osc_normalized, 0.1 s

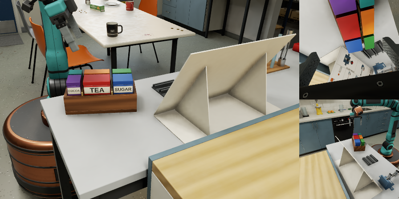R 496 -446 1090, 33 19 -93, -46 89 2, 110. Base. Camera 951 -1110 1334, -27 83 -49, 94 33 3

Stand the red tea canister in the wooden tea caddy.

done
